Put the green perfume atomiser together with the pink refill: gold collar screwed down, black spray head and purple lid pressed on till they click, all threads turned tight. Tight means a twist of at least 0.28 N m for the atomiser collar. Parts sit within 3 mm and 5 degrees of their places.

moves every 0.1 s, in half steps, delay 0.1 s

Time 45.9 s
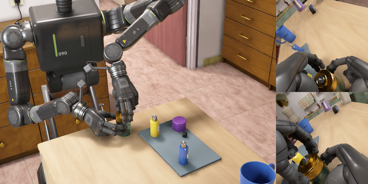C530 R475700537593535515516500401048t515512624i524576625m506576625r490543556l478542551e365720589 L477689537499600500450500587062t515492624i524415625m506415625r490460566l479461560e522605604

L496498504502378500500e418504433
L496498504500380500500e430524438
L498500504502386498500
L498500504502406500500
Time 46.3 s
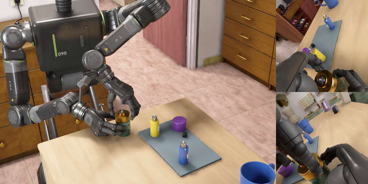C530 R475700537593535515516500401048t515512624i524576626m506576625r490543556l478542551e365720589 L476689537499600499402500522062t515492624i524415625m506415625r490460566l479461560e508607591

L498498504502432500500
L498498504500462500500
hold
Rt503512499i499493499m500494498 L500498502500498500500
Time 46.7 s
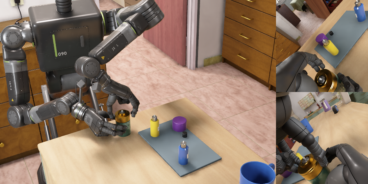C530 R475700537593535515516500401048t515512624i524576626m506576625r490543556l478542551e365720589 L476689538500600500402500480062t515492624i524415625m506415625r490460566l479461560e502612585

hold
Lt500499500i500501500
Rt503526496i498488498m500489497r500500501l500500501 L500496502500502500500t500494500i500507500m500506500
Rt505541489i498480495m499482494 L500492500t500488500i500512500m500512500
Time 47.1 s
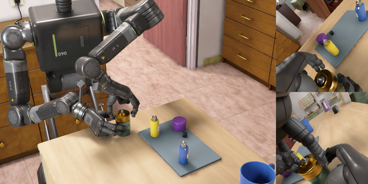C530 R475700537593535515516500401048t515512624i524575625m506575625r490543556l478542551e365720589 L476689538500600500402500480061t515491624i524416625m506415625r490460566l479461560e502612585

Rt505547484i498477493m499478492 L502492500500514500500t500488500i500512500m500512500
Rt505548483i497475493m499477492 L502496500500532500500t500501500i500503500
Rr500500499l501500499 L502498500498562500500t501482497i499507499m500505498r500500498l500500499
L500498500498592500500t503463490i498515496m500512495r500500497l500500497
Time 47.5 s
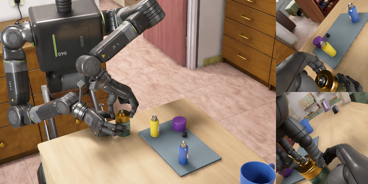C530 R475700537593534515516500401046t516514624i523575625m506575625r490543557l478542552e365720589 L477689537500600500400500495049t515489625i524424626m506425626r490460566l479461560e503611586

L498498500500610500500t504451483i498521494m500517493
L500498500500618500500t504454484r500500497l501500497e574488558
L500498500500618500500t504453483i497525494m500522493r500500497
L498498500500618500500l501499498e583506571
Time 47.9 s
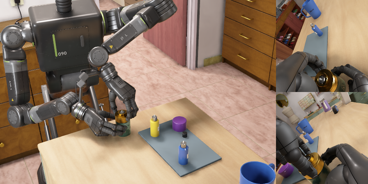C530 R475700537593534515516500401046t516514625i523576625m505575625r490543556l479542551e365720589 L477689537500600501424499564045t515484624i525424625m506424625r490460562l479461556e514609594

L498500500500618500500i497525493r500500497l500499498
L498500500498616502500e571518572
L498500502498604502500m499522492r500499497l500500498e547508558
L496500502500588500500
